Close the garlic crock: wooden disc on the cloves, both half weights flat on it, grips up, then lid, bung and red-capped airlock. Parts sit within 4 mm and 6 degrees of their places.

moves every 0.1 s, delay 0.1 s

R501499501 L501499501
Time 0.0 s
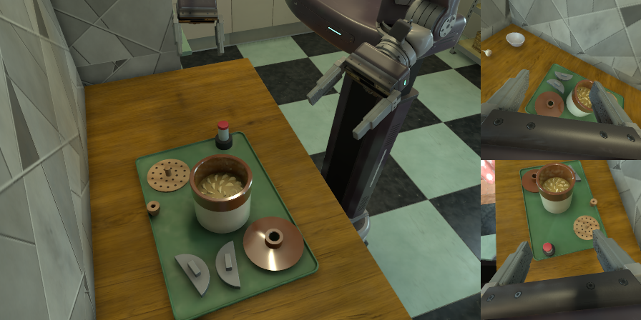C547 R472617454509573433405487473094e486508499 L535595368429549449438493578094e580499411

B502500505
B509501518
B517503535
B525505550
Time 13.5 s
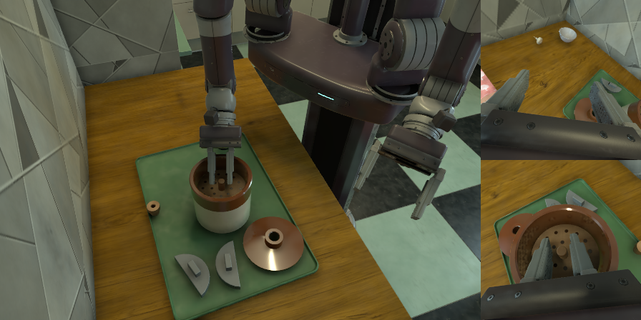C547 R486655382501566425400500499029e488546431 L559622343451549428415493553094e587527398

R495472485501496500500
R490479469502491500505
R485487457503488500500
R483493452503486500500
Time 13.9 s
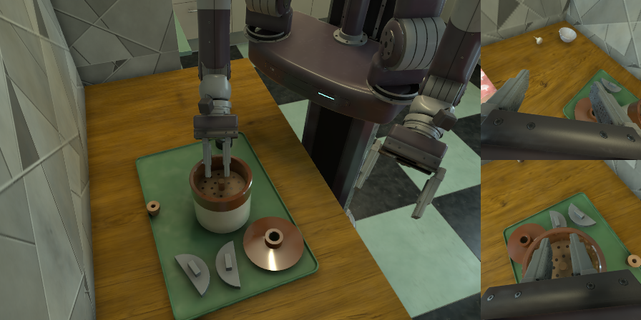C547 R484646376505567426400500493033e488540434 L560622343451549428415493553094e587527399

R482497450503485500500
R482500451503485501500
R483508454503485501500
R486518459503484501500
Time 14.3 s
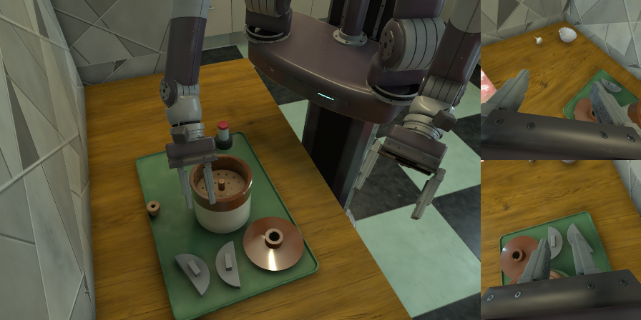C547 R476645355520571433404501472034e483545427 L559622343451549428415493553094e587527399

R491534471503483502500
R495547484502484502500
R499550495502486502500
R502547501502489501500
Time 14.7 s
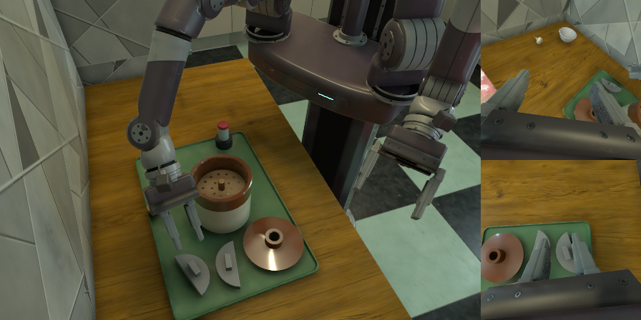C547 R472661341535575444415500448034e475571416 L559622343451549428415493553094e587527399

R503535503501492501500
R503524503500495501500
R502512502
R501504502500499500500
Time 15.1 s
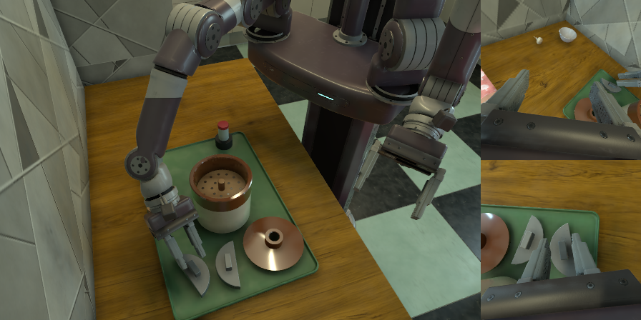C547 R472673341539577449420500440034e474581415 L559622343451549428415493553094e587527399

hold
hold
R502503499
R504508497
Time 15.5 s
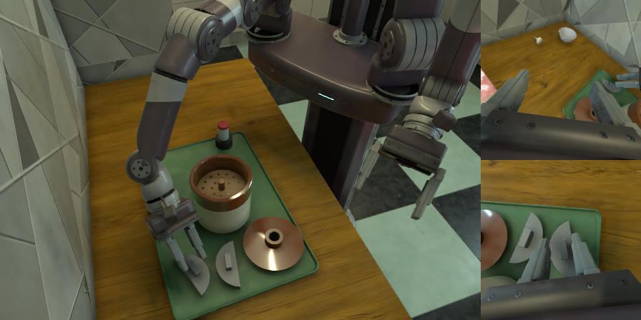C547 R472674341539577449421500439034e474582415 L559622343451549428415493553094e587527399

R505513496
R505515496
R503514498
R501510500
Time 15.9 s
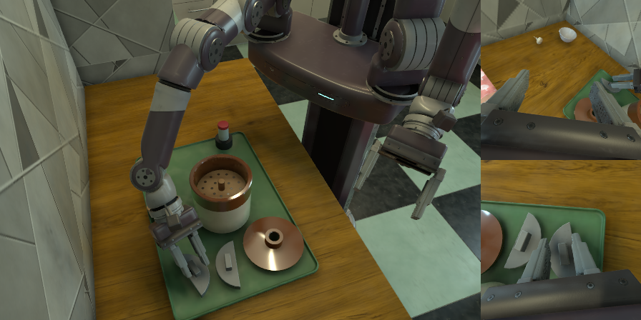C547 R474680340539577450421500439034e475588414 L559622343451549428415493553094e587527399

R500505501
hold
hold
R500499501500500500465
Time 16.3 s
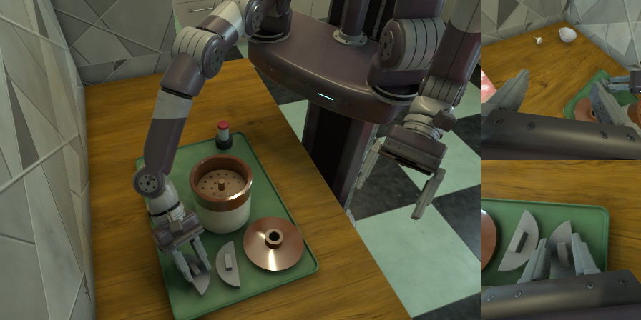C547 R474683339539577449421500439034e476591414 L559622343451549428415493553094e587527399

hold
hold
hold
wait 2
R500492501499501500500
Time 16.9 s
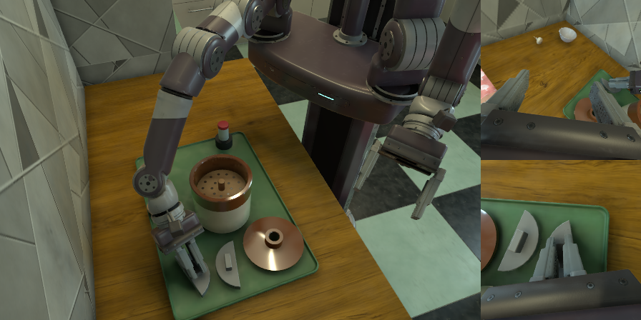C547 R474683339539577450421500439013e476592414 L559622343451549428415493553094e587527399

R500483501499502500500
R499470501500503500500
R500461502500503499500
R501453503500505499500
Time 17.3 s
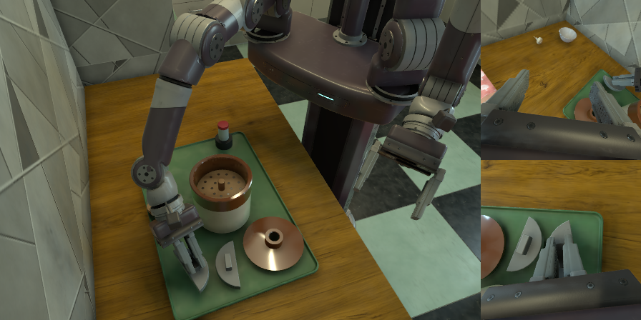C547 R474674339537577448419500442013e476584414 L559622343451549428415493553094e587527399

R502449506500506500500
R505450513501508500500
R509454520501510500500
R514461528500512499500
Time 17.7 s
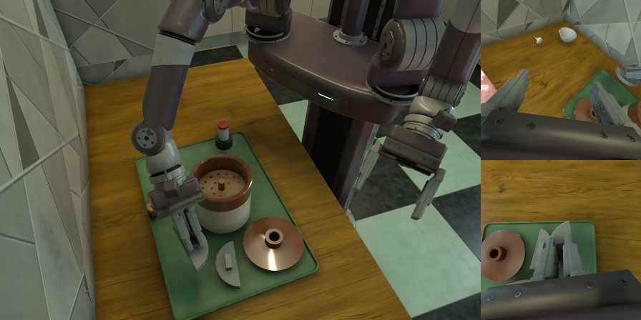C547 R475655343532577444413500451013e479564417 L559622343451549428415493553094e587527399

R517469535500513499500
R520479541500514499500
R521488544501514500500
R522495546501514500500
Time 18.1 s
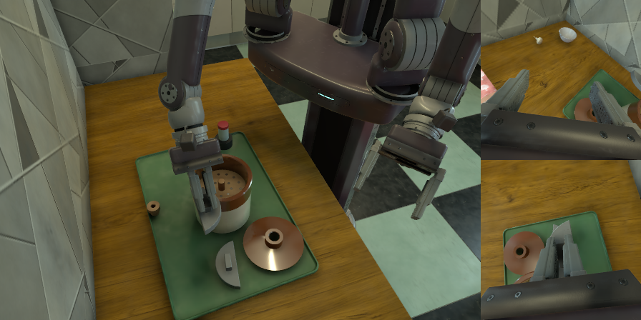C547 R482643357520576438405500469013e486543427 L559622343451549428415493553094e587527399

R522498546501514499500
R520500543501513499500
R518501538501511500500
R513500528500508500500
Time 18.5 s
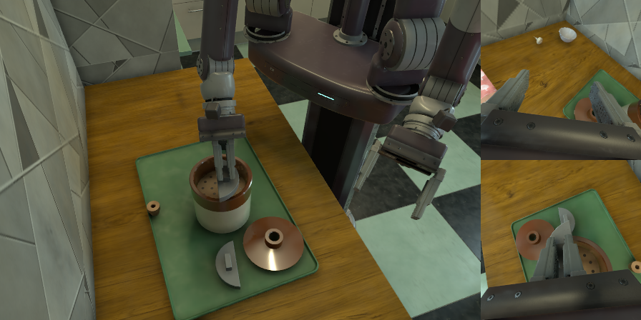C547 R491642377507577436400500490013e497534439 L559622343451549428415493553094e587527398

R508500519500506500500
R504500509
hold
hold
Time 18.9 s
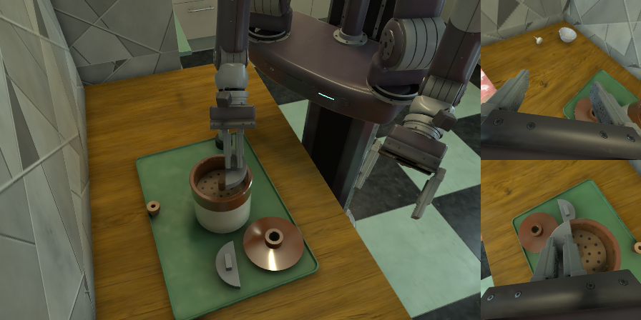C547 R493643382503577436400500495013e499533441 L559622343451549428415493553094e587527399

R500499501
R500500501
R500504501
R500510501
R500514500
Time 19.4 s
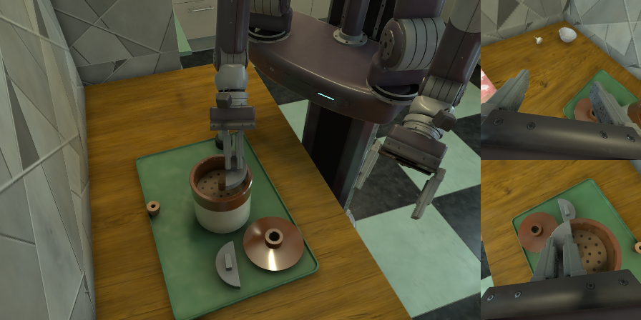C547 R494644381503577436400500495013e499535440 L559622343451549428415493553094e587527399

R500517500
R500519501
R500520502
R500518502500500501500
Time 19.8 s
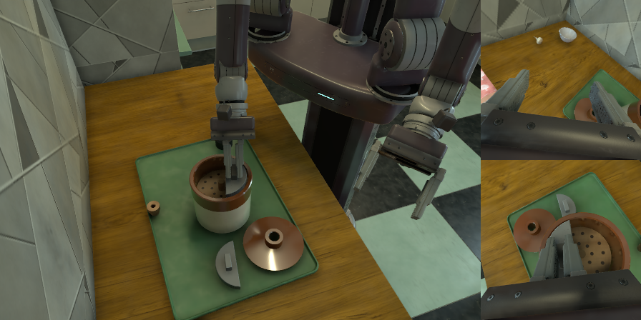C547 R494651381503577436400500495013e498540436 L559622343451549428415493553094e587527399

R500515502
R500511502
R500506501
R501503501
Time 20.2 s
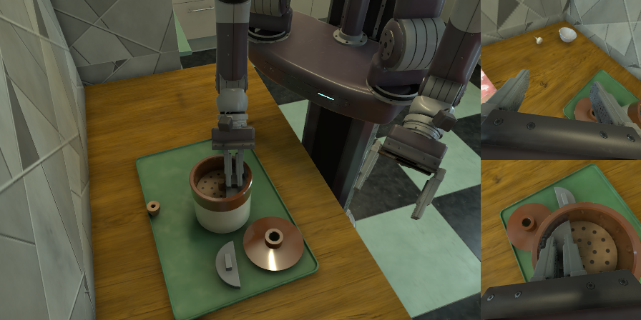C547 R493658381503577436400500495013e496546432 L559622343451549428415493553094e587527399

hold
hold
R500500501
R500500501500500500510
R500500501500500500505
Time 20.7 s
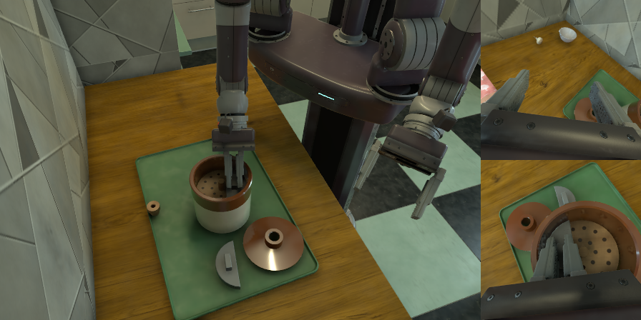C547 R494659381503577436400500495013e496547432 L559622343451549428415493553094e587527398

R500499501
hold
hold
hold
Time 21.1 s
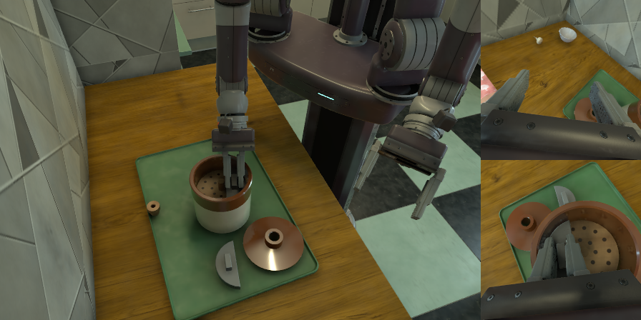C547 R494659381503577436400500495018e496547432 L559622343451549428415493553094e587527399

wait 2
R500492501 L493504501500502499463
R500484501 L485510502501505499500e495507494
R497478501e503491506 L475517503502509498500e492515494
R492476502499500500500e499489503 L467523503502513498500e488520492
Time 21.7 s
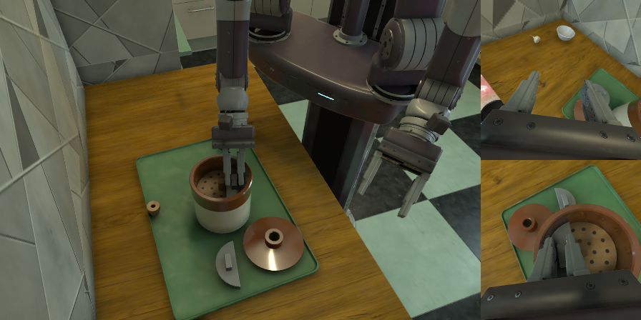C547 R494655381503577436400500495018e497542435 L555626343448551431418493557057e584530396

R477481504497502500500 L461528503502515497500
R462488506496504499535 L457531503502516496500
R452492507495505499500 L455532504501516496500
R448493508495505500500 L455532504501517496500
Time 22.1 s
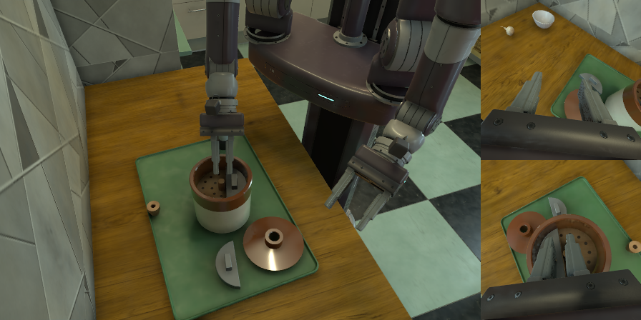C547 R482648383501574433400500499038e488538439 L538638343437555445432495573057e577540389

R448493509494505501500 L457532505501517496500
R449492509494505501500 L458532505501517496500
R449492509494505501500 L458532504501516495500
R450492509495506501500 L458531503501516495500
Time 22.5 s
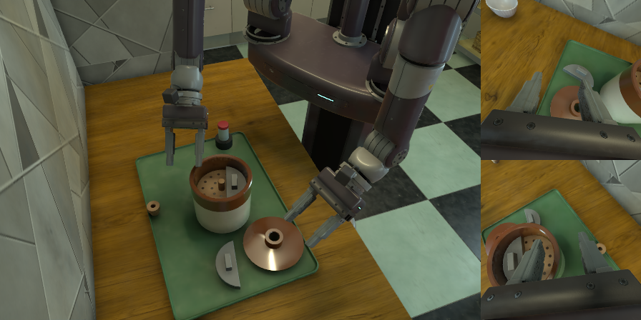C547 R463645386497569427400500505053e479540444 L522650344430559460448497586057e569549383

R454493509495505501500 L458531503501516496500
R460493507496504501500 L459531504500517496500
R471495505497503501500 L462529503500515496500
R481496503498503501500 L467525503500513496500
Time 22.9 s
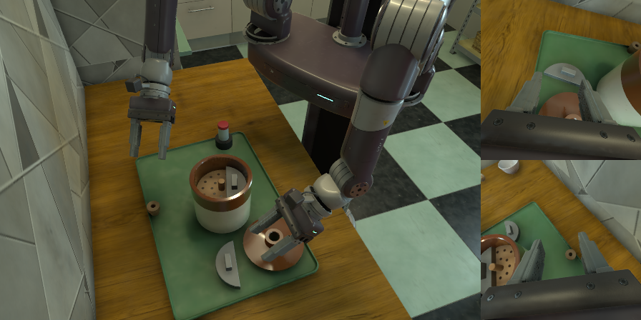C547 R442642389491563423401500512053e468542450 L501666346427565479473500596057e554564375

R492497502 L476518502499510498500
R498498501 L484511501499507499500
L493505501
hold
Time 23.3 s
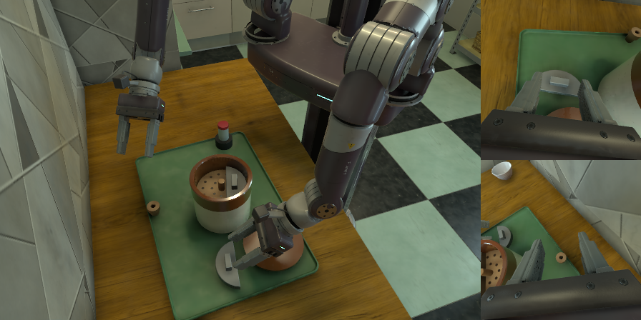C547 R438642389489562422401500514053e467542451 L492673346427567488485501599057e549570373

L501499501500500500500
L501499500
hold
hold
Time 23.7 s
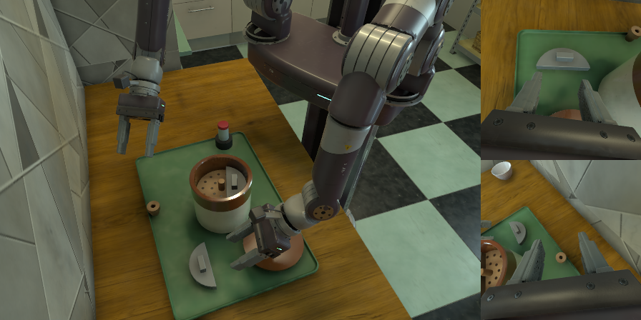C547 R438642390489562422401500514053e467542451 L492673346427567489485501599057e549570373

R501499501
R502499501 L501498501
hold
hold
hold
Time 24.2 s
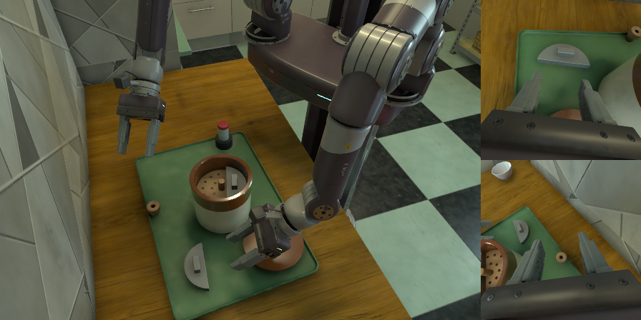C547 R438642390489562422401500514053e467542451 L492673346427567489485501599057e549570373

L495499500
L489499499
L480499498500499500500
L473499497
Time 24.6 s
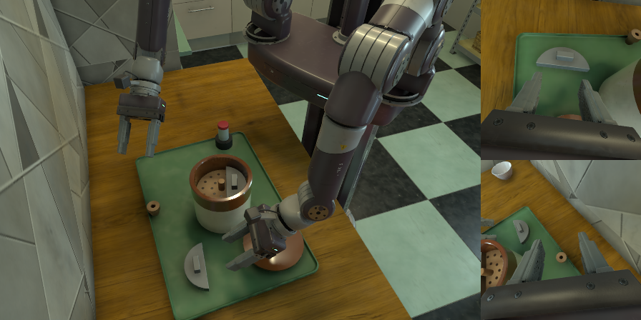C547 R438642389489562422401500514053e467542451 L488673346427567489485501599057e548570373

L471499498500498500500
L472499499500496500500
L479498500500496501500
L487498501
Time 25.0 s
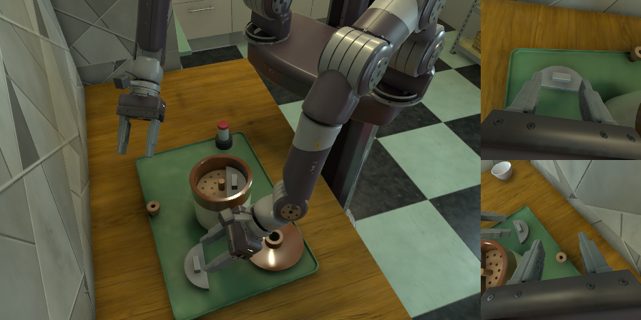C547 R438642389489562422401500514053e467542451 L475673345427567486481500598057e540573376

L494499501500499500500
hold
hold
hold
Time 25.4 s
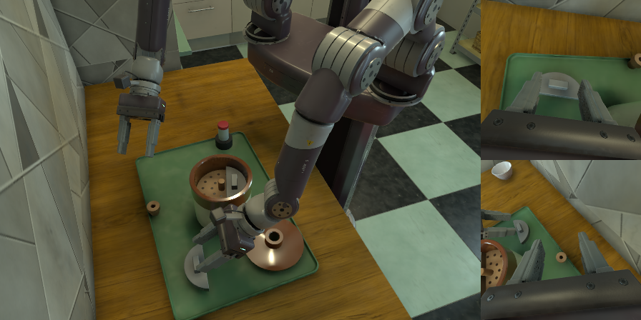C547 R438642390489562422401500514053e467542451 L473673345428567485480500598057e539573376

L499503499
L496507498
L494512498
L495515498499499501500
L498514499
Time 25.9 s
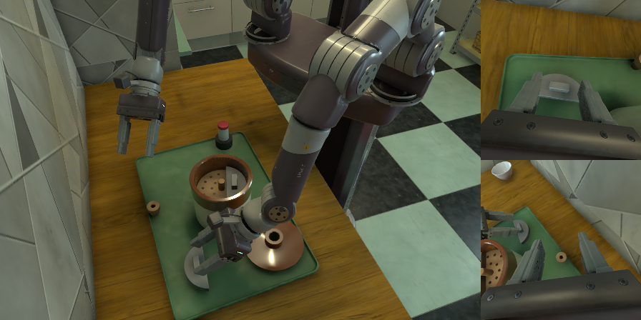C547 R438642390489562422401500514053e467542451 L472676344428567485480500598057e538577376

L500510500
hold
hold
L501499501
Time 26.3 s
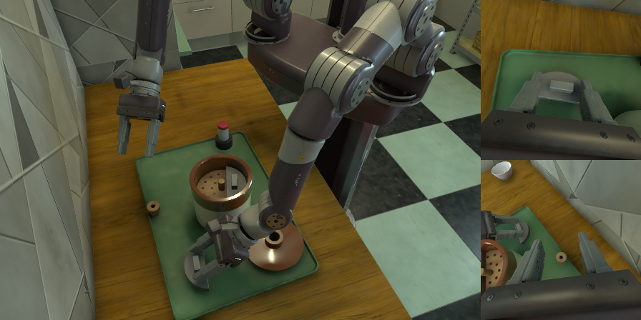C547 R438642390489562422401500514053e467542451 L471681344427567484479501598057e537582376

L501500501500500500465
hold
hold
hold
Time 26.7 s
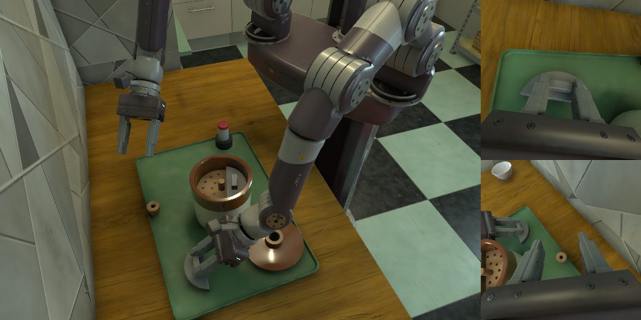C547 R438642390489562422401500514053e467542451 L471681344427567484479501598035e537582376

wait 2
L501491501
L501481501
L500467500
L500457500
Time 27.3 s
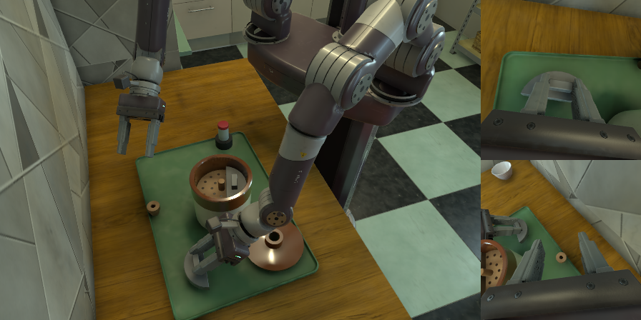C547 R438642389489562422401500514053e467542451 L471678344427567484479501598035e538578376

L500449501
L501446503500501500500
L501446509500502500500
L502450518500503500500
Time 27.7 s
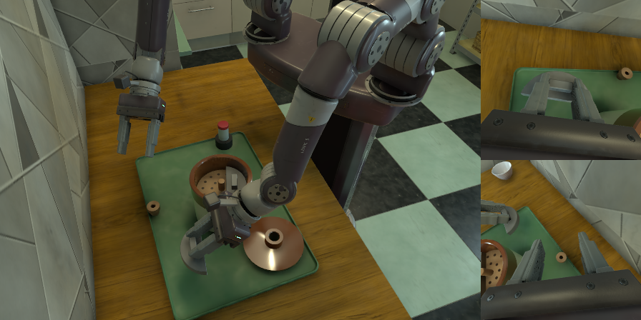C547 R438642390489562422401500514053e467542451 L471659345428567484479501598035e541562380

L504461533500504500500
L506474545500505501500
L507486553500506501500
L507495555500507500500
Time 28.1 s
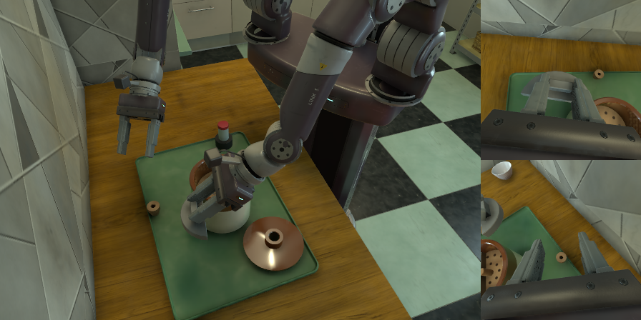C547 R438642389489562422401500514053e467542451 L473642357427567487484501599035e546547389

L507499552500507500500
L507500547501506500500
L506499535501505500500
L504499523
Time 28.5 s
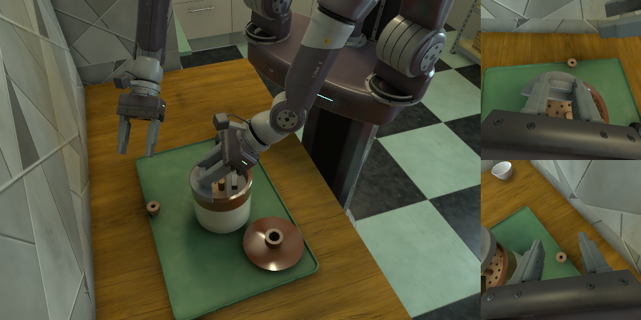C547 R438642390489562422401500514053e467542451 L475641378426567493492501600035e550544400

L502499512500502500500
hold
hold
hold
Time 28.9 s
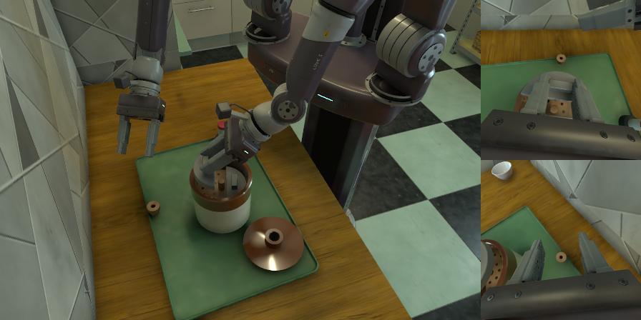C547 R438642390489562422401500514053e467542451 L476641384426567496496501600035e551543403

L502504501
L503510501
L502514501
L502517501
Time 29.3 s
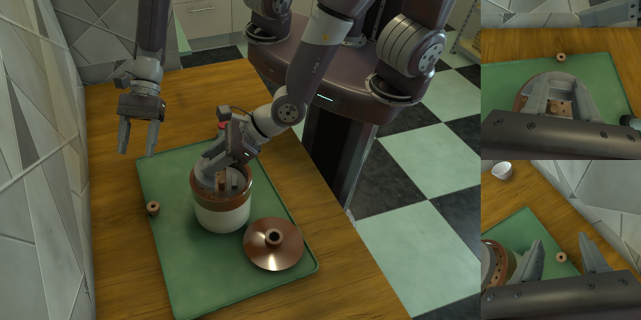C547 R438642390489562422401500514053e467542451 L476644384426567496496501600035e549546402

L501519500
L502520500501500500500
L502517501
L502514501
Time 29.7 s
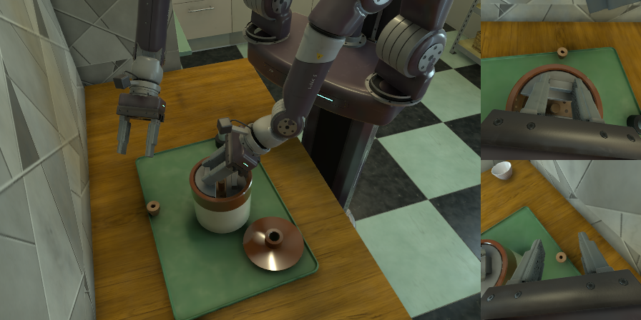C547 R438642390489562422401500514053e467542451 L476652384426567497496500600035e547551400

L501509501
L502507500
hold
L501500500
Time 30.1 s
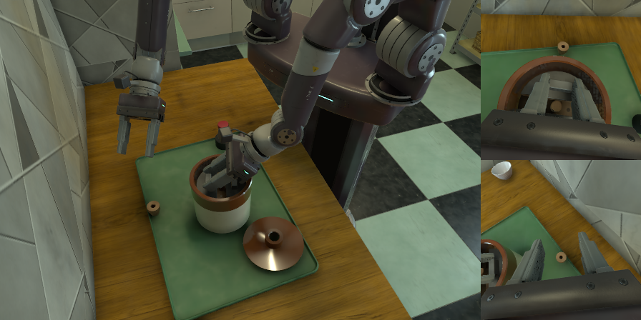C547 R438642390489562422401500514053e467542451 L477657384426567497496500600035e545555399

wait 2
L501499501
L501501501
L501502501
L501499500
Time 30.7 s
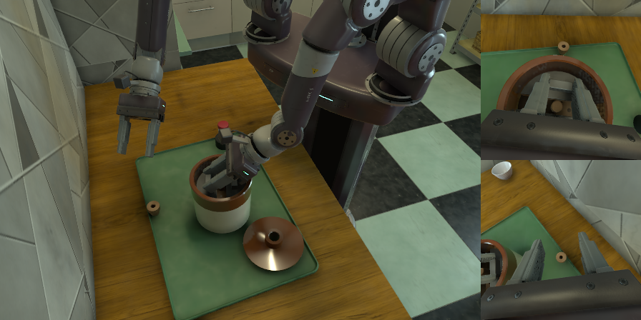C547 R438642390489562422401500514053e467542451 L476658384426567496496501600035e545556399

hold
hold
L502499501
hold
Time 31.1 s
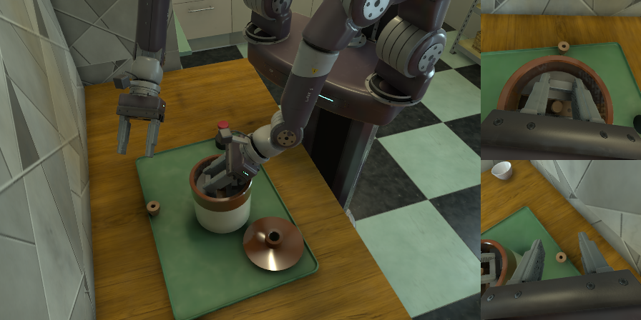C547 R438642390489562422401500514053e467542451 L476657384426567497496500600035e545556399

L501499501
L501499501500500500510
L501499500500500500505
hold
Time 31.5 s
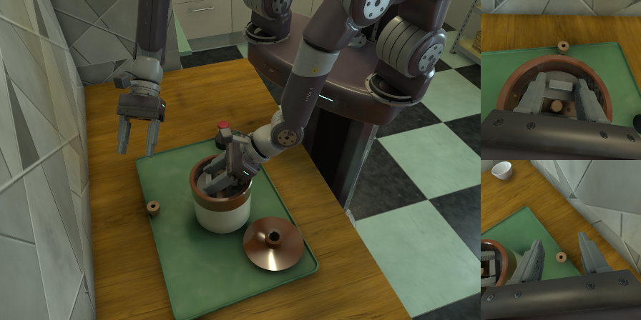C547 R438642390489562422401500514053e467542451 L477657384426567497496500600040e545555399

hold
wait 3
L501492501
L501483501
L501475500
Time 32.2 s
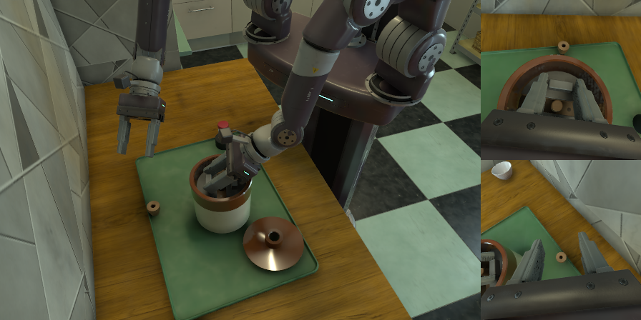C547 R438642390489562422401500514053e467542451 L477656384426567497496500600040e545555400

L504471499
L515471492
L529476484500500501523
L539485478
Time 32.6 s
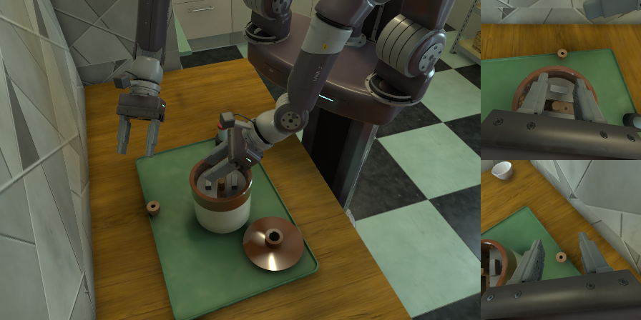C547 R438642390489562422401500514053e467542451 L481644382426567496496500600042e554543400

L544493475
L545502474
L544509475500499500500
L541519477
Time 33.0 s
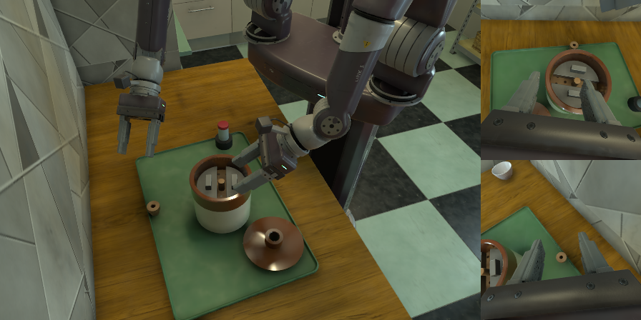C547 R438642390489562422401500514053e467542451 L499642372425566497496500600063e562541393

L537528480
L531538483499499500500
Re499500500 L525543486e509540479
L519543490500499500500
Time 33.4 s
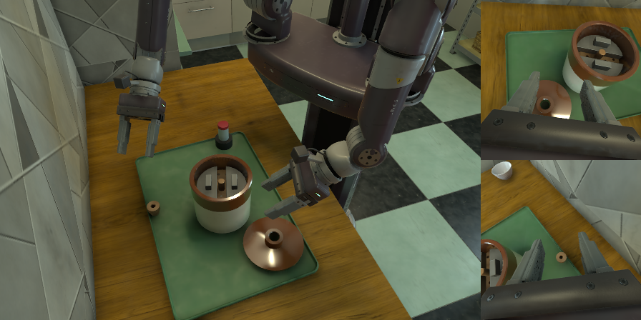C547 R438642390489562422401500514053e467542451 L511653364425566496495500600063e565549385

L515539494500499500500
L510529497
L506520499
L503510500
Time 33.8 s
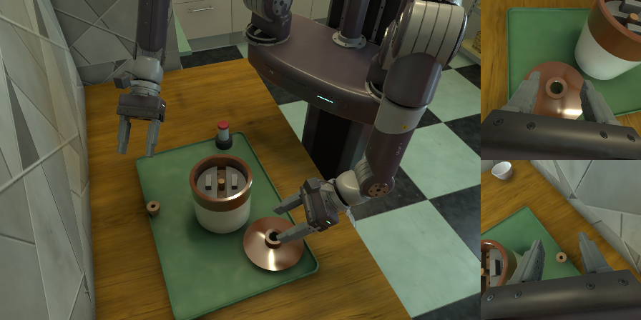C547 R438642389489562422401500514053e467542451 L517669360425566495494500600063e568564378

hold
hold
hold
L497503500
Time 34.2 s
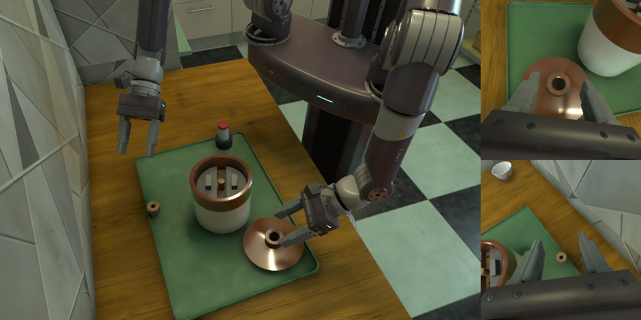C547 R438642390489562422401500514053e467542451 L518671360425566495494501600063e568566378

L493508499
L490513499
L490516499500499500500
L493515500
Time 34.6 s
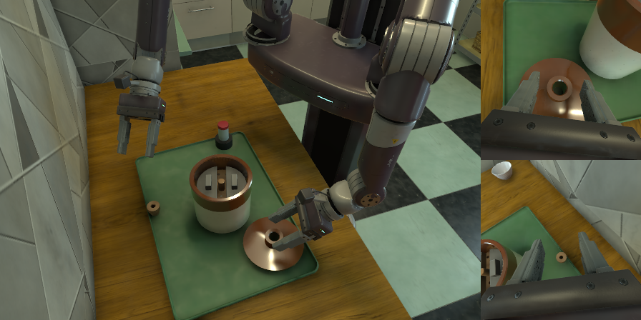C547 R438642389489562422401500514053e467542451 L515676359425566495494500600063e566570377

L498511501
L501506501
Re499500500 Le502503505
hold
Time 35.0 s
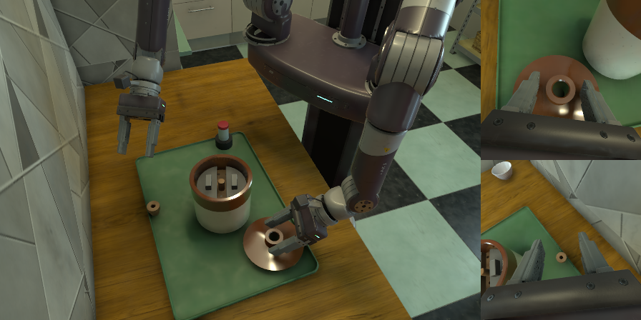C547 R438642389489562422401500514053e467542451 L513680359425566494493500600063e564575378

L500499501500500500465
hold
hold
hold
